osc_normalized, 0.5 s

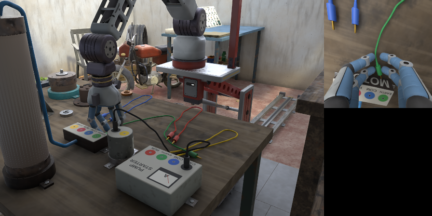R 904 108 15, -4 -1 -100, -30 95 0, 10, tips 18 -14 146, 18 12 147, -18 15 146, -18 -14 146. Camera 1406 702 395, -73 -57 -38, -61 80 -1

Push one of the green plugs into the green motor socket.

[0.003, -0.003, -0.002, -0.006, 0.004, 0.003, 1.00, 0.000, 0.043, 0.003, 0.000, -0.046, 0.001, 0.000, 0.022, 0.000, 0.000, 0.031, 0.003]
